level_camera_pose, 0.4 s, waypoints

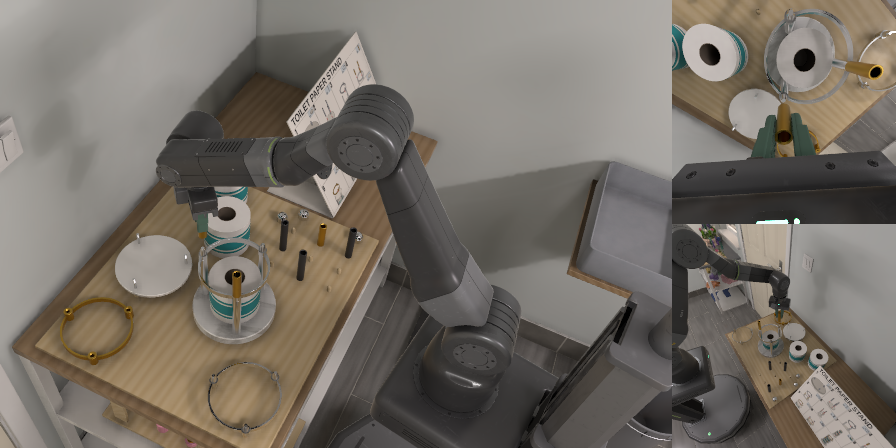R -148 1043 853, 0 100 0, 32 0 -95, 17. Base. Camera 2066, 9 76 64, 99 -11 0
R463761463500600500532500405017 B500500500

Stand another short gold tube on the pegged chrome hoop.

R463763463499600500532500405000
